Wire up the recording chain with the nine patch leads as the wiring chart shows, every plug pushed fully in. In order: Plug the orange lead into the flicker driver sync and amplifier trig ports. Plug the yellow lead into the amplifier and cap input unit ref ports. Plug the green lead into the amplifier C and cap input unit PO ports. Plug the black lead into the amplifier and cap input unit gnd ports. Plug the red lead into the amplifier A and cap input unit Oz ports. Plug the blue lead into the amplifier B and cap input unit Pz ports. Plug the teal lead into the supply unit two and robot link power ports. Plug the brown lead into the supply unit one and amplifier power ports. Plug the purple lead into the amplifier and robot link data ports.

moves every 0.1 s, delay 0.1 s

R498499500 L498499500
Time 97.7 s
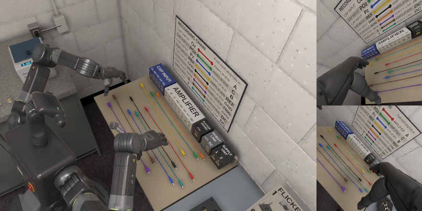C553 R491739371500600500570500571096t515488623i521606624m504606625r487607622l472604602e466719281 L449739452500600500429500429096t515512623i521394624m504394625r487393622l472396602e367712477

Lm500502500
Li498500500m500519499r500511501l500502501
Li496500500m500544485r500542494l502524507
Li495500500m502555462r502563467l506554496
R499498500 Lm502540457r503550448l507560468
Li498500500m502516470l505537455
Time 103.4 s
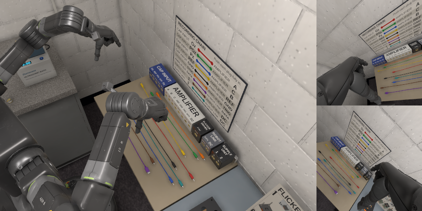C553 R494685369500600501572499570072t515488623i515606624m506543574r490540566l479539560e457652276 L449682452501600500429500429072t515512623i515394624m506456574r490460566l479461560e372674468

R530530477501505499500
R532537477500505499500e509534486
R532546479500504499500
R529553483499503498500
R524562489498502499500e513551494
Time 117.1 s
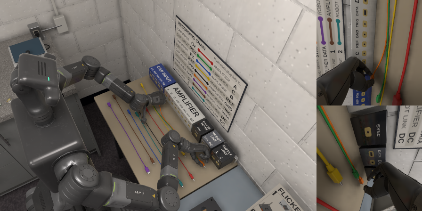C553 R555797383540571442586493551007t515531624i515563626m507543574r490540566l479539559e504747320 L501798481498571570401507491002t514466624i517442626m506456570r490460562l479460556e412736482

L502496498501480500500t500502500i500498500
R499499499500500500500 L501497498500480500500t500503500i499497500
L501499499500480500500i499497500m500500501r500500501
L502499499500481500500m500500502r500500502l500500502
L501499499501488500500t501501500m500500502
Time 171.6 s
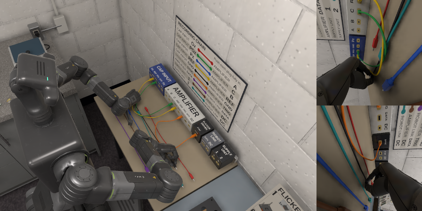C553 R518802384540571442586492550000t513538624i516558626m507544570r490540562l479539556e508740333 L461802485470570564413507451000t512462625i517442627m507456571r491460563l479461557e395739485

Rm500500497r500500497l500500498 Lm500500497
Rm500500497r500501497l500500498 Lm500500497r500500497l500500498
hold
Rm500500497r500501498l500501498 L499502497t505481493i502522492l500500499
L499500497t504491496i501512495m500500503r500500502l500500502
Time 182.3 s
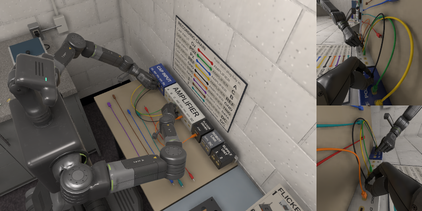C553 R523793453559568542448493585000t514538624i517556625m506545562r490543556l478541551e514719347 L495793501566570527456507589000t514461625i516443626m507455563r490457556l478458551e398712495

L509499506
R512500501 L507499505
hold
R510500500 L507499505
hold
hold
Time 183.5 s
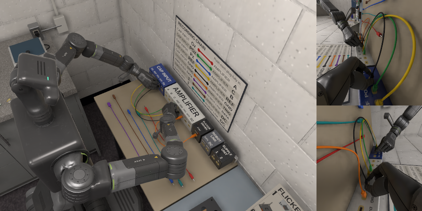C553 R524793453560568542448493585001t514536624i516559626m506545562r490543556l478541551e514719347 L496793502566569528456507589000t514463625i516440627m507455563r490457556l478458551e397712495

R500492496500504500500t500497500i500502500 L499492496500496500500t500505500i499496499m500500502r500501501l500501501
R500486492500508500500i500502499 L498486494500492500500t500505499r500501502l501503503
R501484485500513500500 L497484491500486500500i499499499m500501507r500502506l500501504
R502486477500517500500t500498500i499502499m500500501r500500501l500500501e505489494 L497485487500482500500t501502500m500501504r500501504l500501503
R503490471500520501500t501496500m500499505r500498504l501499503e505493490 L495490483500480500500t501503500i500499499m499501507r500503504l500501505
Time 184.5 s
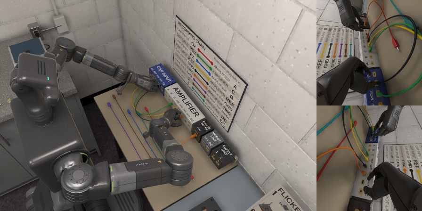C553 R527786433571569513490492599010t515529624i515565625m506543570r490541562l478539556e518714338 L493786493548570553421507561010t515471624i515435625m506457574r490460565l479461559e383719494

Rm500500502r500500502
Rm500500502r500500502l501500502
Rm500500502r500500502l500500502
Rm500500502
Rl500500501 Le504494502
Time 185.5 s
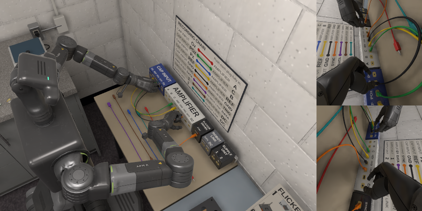C553 R527786431572569510494492600010t515529624i515565625m506543574r490541566l479539559e518715337 L493786492545570555419507558010t515471624i515435625m506457574r490460566l479461559e386715495

Le513484502
Le513482502
L500499499501500499500e515484501
Le509487501
R500498499
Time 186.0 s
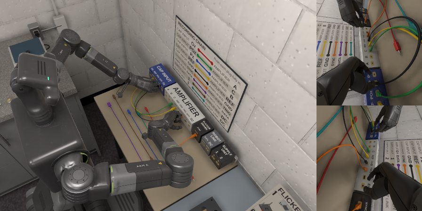C553 R527786431572569510494492600010t515529624i515565625m506543574r490541566l479539559e518715337 L493787492546570555419507558010t515471624i515435625m506457574r490460566l479461559e391706496

hold
hold
hold
R503499482500508500500 L498497490500492501500
R506499464500516500500 L496497482499484501500e514500498
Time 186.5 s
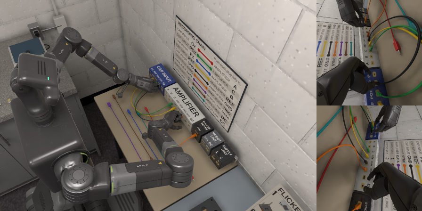C553 R528786431572569509495492600010t515529624i515565625m506543574r490541566l479539559e518715337 L493786492546569556418507557010t515471624i515435625m506457574r490460566l479461559e392705496

R508499453501520501500 L495498476500479501500e516508497
R508499452500520501500e503503479 L494499476500479501500e518512496
R508500452500520500500e502503480 L493499477500480500500e523511494
R508499453500520500500e501503480 L493498478501480500500
R508500455500519500500e500504480 L494499478501480500500
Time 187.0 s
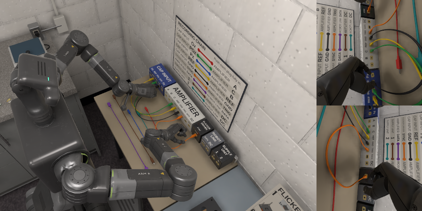C553 R531786409571570488525492597010t515529624i515565625m506543574r490541566l479539559e519717327 L490786483526570566405507529010t515471624i515435625m506457574r490460566l479461559e401708495

R509500455499520500500e500504481 L495499478500480500500
R509500456499520500500e500503483 L495499479500480500500
R508499457500520500500 L495499481501480500500
R507501461500520501500 L495501482501480501500
R507505464500520501500 L496505484500479501500
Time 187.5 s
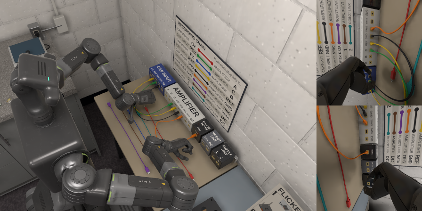C553 R536786387562570465555492583010t515529624i515565625m506543574r490541566l479539559e519718317 L486786473502570571400507495010t515471624i515435625m506457574r490460566l479461559e415715489

R507510468499520500500 L497510485500480500500
R506515472499519500500e496511499 L497514487500480500500e527517478
R504517481500518500500e496512506 L498516491501482500500e524515479
R503516488500516500500 L499516495501484500500e518515481
R501512494500511500500 L499513497500488500500e510513487
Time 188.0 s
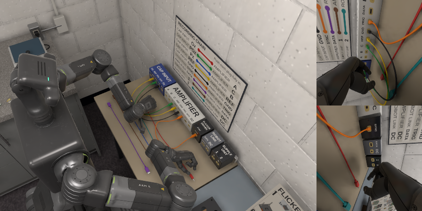C553 R539793370545571445582493557010t515529624i515565625m506543574r490541566l479539559e517723314 L484793466475570567409507459010t515471624i515435625m506457574r490460566l479461559e428724480

R500506496500506500500 L499506499500493500500
R499502499500503500500 L499502499
hold
R499499500
hold
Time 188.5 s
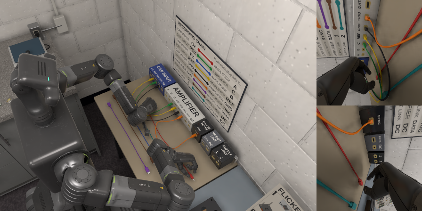C553 R539796369540571442586493550010t515529624i515565625m506543574r490541566l479539559e516727316 L484796465469570564413506451010t515471624i515435625m506457574r490460566l479461559e430727476

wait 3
L499499501
R499499501
hold
L499499500
hold
hold
R498507500 L498508500500500499500
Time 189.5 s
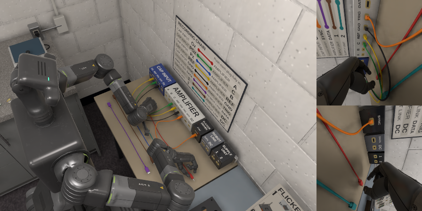C553 R539796369540571442586493550010t515529624i515565625m506543574r490541566l479539559e516727317 L483796465469570564413506451010t515471624i515435625m506457574r490460566l479461559e430727476

R497514501 L498516500500501499500
R497515501 L498517499
R499510501t500502500i500499500 L500511499t500498500i500502500
R499506500t500504500i500497500 L499506500t500496500i500504500
L499503499i500505500
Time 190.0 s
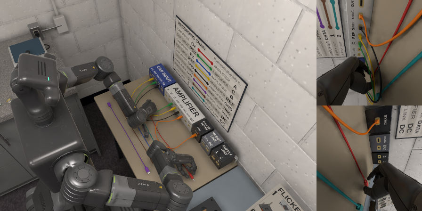C553 R538801369540571441586493550010t515529624i515565625m506543574r490541566l479539559e515730318 L483801465470570565413507452010t515471624i515435625m506457574r490460566l479461559e430731474

R500501499t502504500i500496500 Lt502496500i500505500
Rt502504500i500496500 Lt502496500i500505500
Ri500496500 Lt503496500i501505500
Rt503505500i501496500 Lt503495500i501506500
Ri501495500 Lt502496500i501507499
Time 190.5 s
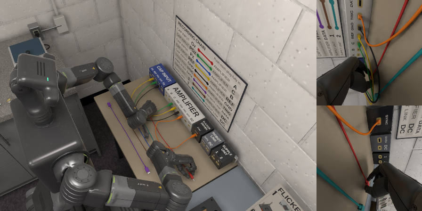C553 R538802369540571442586493550003t512533624i516560625m506543574r490541566l479539559e515730318 L483802465470570565413507452002t513467624i516441626m506457574r490460566l479461559e430731474

R499498499500499500500t503505500i501495500 L498499500499501500500t502499500i500505499
R496487497500497500500t502503499i500496499 L494487498499503500500t503493498i502509497m500500499r500500499l500500499
R491473494500494500500t502509497i501490496m500500498r500500498l500500499 L490473496499506500500t503487496i503515494m500500497r500500497l500500497
R485464491500490500500t501512496i502487495m500500497r500500497l501500497e508478480 L485464492500509500500i502513495e491478518
R480464489500488500500t501511496i502490496m500500497e507476478 L481464490500512500500t501489496i501510496m500500497r500500497l501500497e489477518
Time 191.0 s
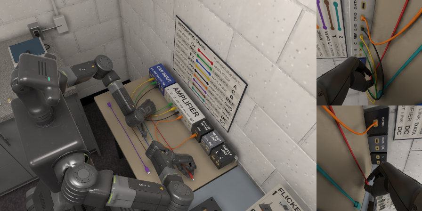C553 R537797369542571443584493554000t514535624i516557626m506543574r490541566l479539559e516728315 L482798465473571565411507456000t514466624i517445626m506457573r490460564l479461558e428728477

R478468490499487500500t501512496i502489496m500500497r500500497l501501497 L478468490500514500500t501487496i501511496m500500497r500500497l501499498e486478517
R477470495499486500500t501513495i502488495m500500497r500500497 L478470493500514500500t501486495i502513495m500500497l501499498
R475474504500486500500t501515495i502486494m500500497l500500498 L479475498500514500500t501489496i502513495m500500497r500500497l500500498
R474476513500486500500t502516494i503484493m500500497r500500497l500500498 L479477502500514501500t501487496i502514495m500500497l500500498
R472481520500486500500t502513496i502487495m500500497l500500498 L480480506500514501500t502492498i502510497m500500497r500499497l500500498
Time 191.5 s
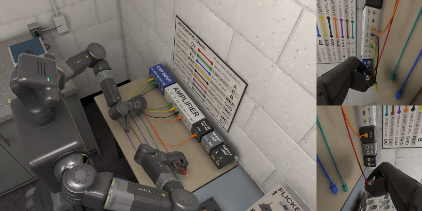C553 R527781366554571455569493572000t513537624i516557625m506543569r490541561l479540555e518718306 L473782461490571570403507478000t514464624i516444626m506456568r491460560l479460554e420717486

R472484525500486500500t503512496i502489496m500500497r500500497l500501498e503497520 L481484509500514500500t501493498i502510497m500500497l500499498
R472491530500485500500t502507498i500494498m500500497l500501498e503498527 L483490512500514500500t500493498m500499498r499499498
R474495535500485500500i501494498r499501498 L485495515500514500500t499494498m500499498r499499499
R477498539500486500500m500501498l500501499 L488498518500514500500r499498499e449491510
R479499543500486500500i501493498 L491499520500514500500t500493498e442495508
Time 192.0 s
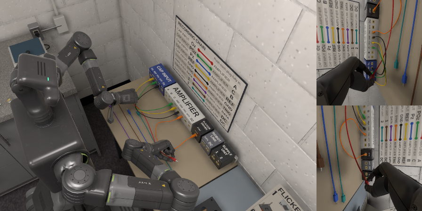C553 R514775380564571470549493587000t513536624i516557625m507544564r490541557l479541552e519717316 L465775466506571570400507502000t516464624i516443626m506455564r490459557l479459552e402708495

R481500546500486500500 L494500523499514500500t501491497e441494504
R484499550500485500500 L497499526500514500500t501489497i501511496l500499499e447490501
R487499552500485500500i502491497r500501499 L500498528500514499500t502487496i502513495
R489499554501485500500t502509497i502490496e494496533 L503499530500515500500t502486495i502515494
R491499556501486501500t502511497i502488496r500501499e493495533 L506499531499515500500t503484495i503516494
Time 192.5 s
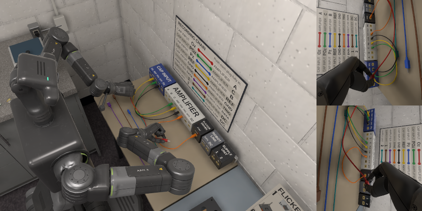C553 R505775405570570486526494596000t513536624i516558625m507545563r490542557l478541551e518718334 L463775478523571567404507526000t515465624i516444626m506455563r490457556l478458551e375704496

R493499557501486501500t502513496i501487496e492494531 L508499532499514500500t503482494i503517493
R496499558501485500500t503515495i502486495e491494530 L509499533499514500500
R497499557501485500500t503516494i503484493e491494527 L511498534500515499500
R499499556501485501500e490495526 L511499533500515499500
R500498555501485501500i502485494e489495526 L512499532500514500500
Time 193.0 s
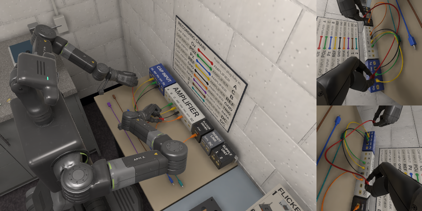C553 R501775435571570504501493600000t513536624i517556625m507545563r490542556l478542551e513715350 L467775495539571559413507550000t515464624i517444626m506455563r490457556l478458551e364700495

R501499553501485500500e488495525 L513499531500514500500
R501502550501485500500e487497524 L513501529500514500500t502485495i502515494r500500499
R501508547501485500500e485504522 L511507528500514500500t503487496i502513495
R501514543501485501500e484518516 L510514526500514500500t502489496i501511496
R502521538501485501500e482529512 L509521523500514500500t502492498i501508498
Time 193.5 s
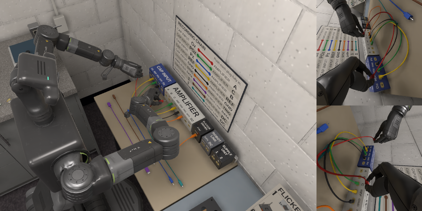C553 R501777463568570521476493597000t513537624i516557625m507545563r490542556l478542551e507713363 L474777511552571547428507569000t515465624i516444626m506455563r490457556l478458551e368702495

R503526533500486500500e479532512 L509524520500514500500i501508497
R502528523501487500500e480531509 L507526515500513500500r500500501l500500501
R501527514501488500500e483528504 L504526510500512500500
R501520506501491500500e488520501 L501519504500508500500
R501512502501495500500e492512502 L500510501501505500500
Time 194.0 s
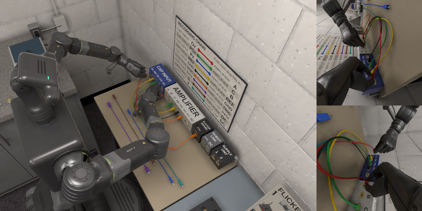C553 R501789479561571536455493589000t513537624i516557625m507545563r490542556l478542551e498727368 L478790520562571533446507584001t516465624i516444626m506455563r490457556l478458551e381712496

R500503500t503513496i502487495e496505502
R500501499500499500500t503508498i501492498m500501499r500501499e497502501 L499500499
Rt503507498i501494498r500501500e498500502
Rm500500501 L500499499
hold
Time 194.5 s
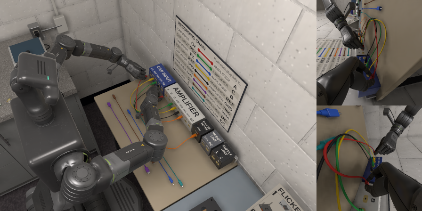C553 R502793480559571539450493587000t513536624i516557625m507545563r490543556l478542551e496730368 L478793521563571531450507586001t516465624i516443626m506455563r490457557l478458552e384714495

Rt502507498
hold
R500499497 L500498498
hold
L500498498
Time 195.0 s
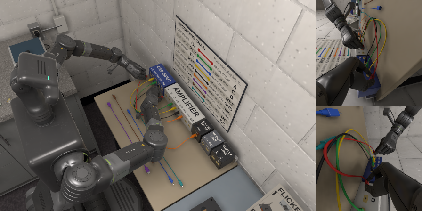C553 R502793480559571539450493587000t514536624i516557625m507545564r490543556l478542551e496730368 L478793520563571531450506586001t516465624i516443626m506455563r490457557l478458552e384714495

hold
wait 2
R501499500501500499500 L503497501497505505500t500491497i501508498
R502500501 L506497503494510509500
R502500500501501500500 L506496503495508508500t500490497i501509497
Re496506500 L503498501t500492498
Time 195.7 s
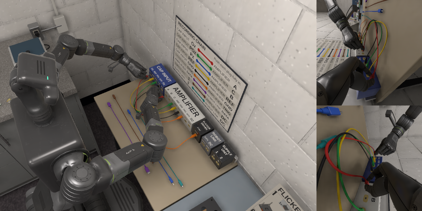C553 R502793480559570540450493587000t514536624i516557625m507545564r490543556l478542551e495731368 L479793521561575524455507589000t516464624i516443626m506455563r490457557l478458552e389714495

R502498500 L502498500
R503498501 L503498501
R505498502e496502504 L505498501t501491497
R505499502 L505498502
L504498501
